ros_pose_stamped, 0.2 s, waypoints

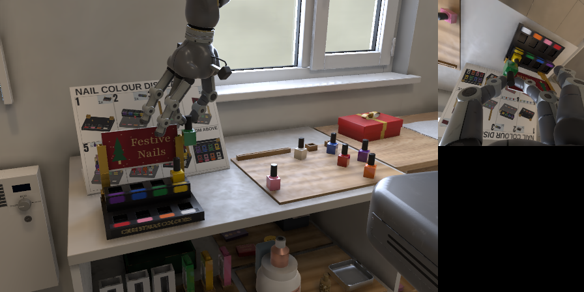R 602 344 1031, 20 14 -97, -48 87 3, 11, tips 0 -19 175, 30 94 176, 0 15 178, -30 95 176. Camera -232 450 1260, 92 -20 -34, -21 -98 -1
pose: {position: {x: 0.6023, y: 0.3443, z: 1.0310}, orientation: {x: -0.246, y: 0.961, z: 0.044, w: 0.115}}
gripper: {position: 0.0108}
thumb: {thumb_x: 0.0000, thumb_y: -0.0189, thumb_z: 0.1751}
index: {index_x: 0.0303, index_y: 0.0943, index_z: 0.1763}
middle: {middle_x: 0.0000, middle_y: 0.0152, middle_z: 0.1779}
ring: {ring_x: -0.0303, ring_y: 0.0949, ring_z: 0.1761}

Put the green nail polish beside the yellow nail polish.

pose: {position: {x: 0.6018, y: 0.3942, z: 1.0298}, orientation: {x: -0.250, y: 0.960, z: 0.046, w: 0.116}}
gripper: {position: 0.0000}
thumb: {thumb_x: 0.0000, thumb_y: -0.0051, thumb_z: 0.1692}
index: {index_x: 0.0303, index_y: 0.0942, index_z: 0.1764}
middle: {middle_x: 0.0000, middle_y: -0.0088, middle_z: 0.1669}
ring: {ring_x: -0.0303, ring_y: 0.0948, ring_z: 0.1762}
